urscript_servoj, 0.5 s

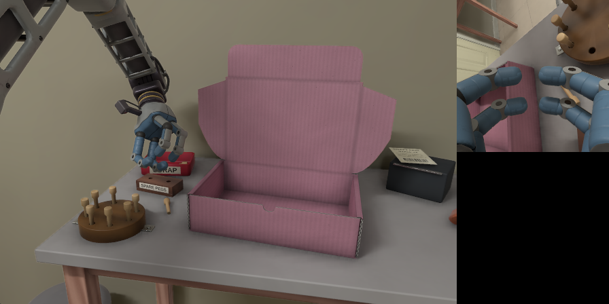R joints -1 46 85 -22 100 -55, 777 -88 882, -72 -38 -58, 16 72 -67, 16, tips 19 -18 130, 18 14 129, -18 14 129, -18 -14 129. Torso joints 296. Camera 140 -336 1130, 93 17 -31, 18 -98 1
servoj([-0.0115, 0.8028, 1.4770, -0.3856, 1.7429, -0.9602])
rq_move(224)
set_thumb([0.019, -0.018, 0.130])
set_index([0.018, 0.014, 0.129])
set_middle([-0.018, 0.014, 0.129])
set_ring([-0.018, -0.014, 0.129])
set_torso([0.296])

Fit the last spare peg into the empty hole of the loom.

servoj([0.0132, 0.8022, 1.4501, -0.3370, 1.7307, -0.5976])
rq_move(214)
set_thumb([0.019, -0.018, 0.131])
set_index([0.018, 0.018, 0.131])
set_middle([-0.018, 0.018, 0.130])
set_ring([-0.018, -0.018, 0.131])
